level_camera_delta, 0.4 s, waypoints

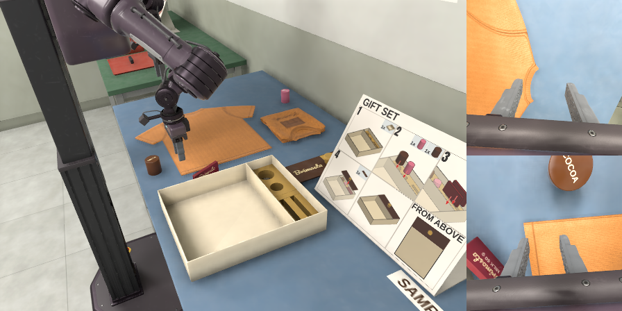R -234 642 1042, 0 100 0, -38 0 93, 40. L -339 526 1460, 0 100 0, -45 0 89, 57. Base. Camera 706, -5 54 84, 100 9 0

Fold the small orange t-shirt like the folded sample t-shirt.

R498509497500500500500 L477533444500498500483 B500500500
